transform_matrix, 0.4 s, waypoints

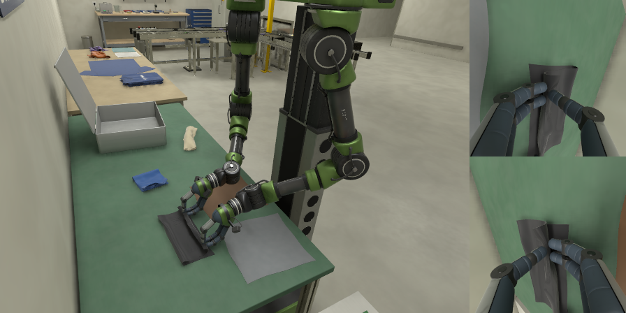R 412 -23 32, 64 0 -77, -77 0 -64, 2, tips 0 -10 143, 12 10 145, -12 10 145. L 404 158 34, 63 3 -77, 77 4 64, 2, tips 0 9 143, 12 -10 145, -12 -9 145. Base. Camera 682 833 817, -42 -75 -51, -88 46 4
right matrix: 0.005 -0.771 0.636 0.412 -1.000 -0.003 0.004 -0.023 -0.001 -0.636 -0.771 0.032; gripper: 0.002; thumb: 0.000 -0.010 0.143; index: 0.012 0.010 0.145; middle: -0.012 0.010 0.145
left matrix: -0.050 0.771 0.635 0.404 0.999 0.039 0.031 0.158 -0.001 0.635 -0.772 0.034; gripper: 0.002; thumb: 0.000 0.009 0.143; index: 0.012 -0.010 0.145; middle: -0.012 -0.009 0.145
base: 0.000 0.000 0.000

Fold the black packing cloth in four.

right matrix: 0.001 -0.977 0.213 0.368 -1.000 0.000 0.008 -0.029 -0.008 -0.213 -0.977 0.028; gripper: 0.019; thumb: 0.000 -0.019 0.145; index: 0.012 0.017 0.147; middle: -0.012 0.017 0.147
left matrix: -0.051 0.976 0.211 0.360 0.999 0.050 0.008 0.163 -0.003 0.211 -0.977 0.028; gripper: 0.018; thumb: 0.000 0.019 0.146; index: 0.012 -0.018 0.146; middle: -0.012 -0.018 0.147
